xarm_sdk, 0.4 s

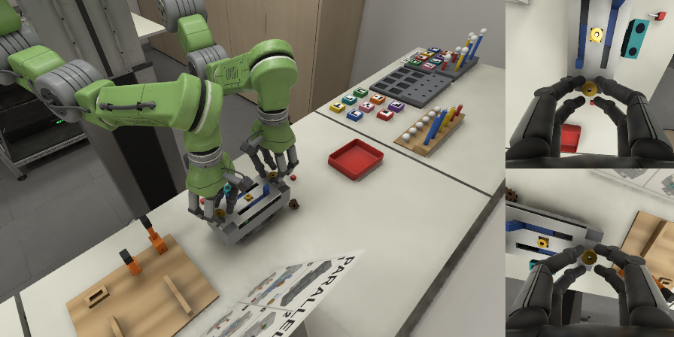R 517 -34 110, 0 0 -100, 30 -95 0, 12, tips 18 -14 147, 18 14 146, -18 14 146, -18 -14 146. L 516 127 110, 0 -1 -100, -100 -10 0, 12, tips 19 14 146, 18 -14 146, -18 -14 147, -18 14 146. Base. Camera 857 -203 582, -56 45 -69, 66 75 -6
right.set_servo_cartesian([517.3, -34.1, 110.1, 179.9, 0.0, 17.5])
right.set_gripper_position(83)
right.move_thumb(18.4, -14.2, 146.8)
right.move_index(18.4, 14.1, 146.4)
right.move_middle(-18.4, 14.3, 146.5)
right.move_ring(-18.4, -13.9, 146.3)
left.set_servo_cartesian([516.0, 126.9, 110.1, -179.8, -0.3, -84.3])
left.set_gripper_position(81)
left.move_thumb(18.6, 14.1, 146.5)
left.move_index(18.4, -13.9, 146.4)
left.move_middle(-18.4, -14.1, 146.8)
left.move_ring(-18.4, 13.8, 146.5)
base.move(0.0, 0.0, 0.0)

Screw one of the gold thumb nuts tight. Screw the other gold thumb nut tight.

right.set_servo_cartesian([516.8, -33.7, 99.7, 179.9, -0.4, 31.8])
right.set_gripper_position(80)
right.move_thumb(18.3, -13.9, 146.0)
right.move_index(18.4, 13.5, 146.2)
right.move_middle(-18.4, 14.4, 146.4)
right.move_ring(-18.4, -14.2, 146.4)
left.set_servo_cartesian([516.4, 126.8, 100.1, -180.0, -0.2, -69.7])
left.set_gripper_position(79)
left.move_thumb(18.6, 13.6, 146.8)
left.move_index(18.4, -13.5, 146.5)
left.move_middle(-18.4, -14.4, 146.9)
left.move_ring(-18.4, 13.7, 146.3)
base.move(-0.1, -0.2, 0.0)
